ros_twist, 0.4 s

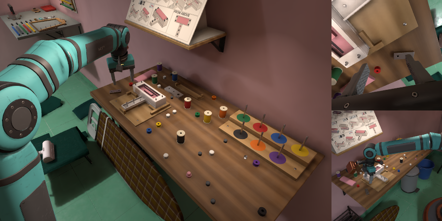R 629 443 81, 7 17 -98, -93 37 0, 72. Camera 214 -334 588, 51 59 -63, 74 -67 -3

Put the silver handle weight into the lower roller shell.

twist: {linear: {x: -0.042, y: 0.076, z: -0.068}, angular: {x: -0.25, y: 0.12, z: -0.29}}
gripper: {position: 0.072}
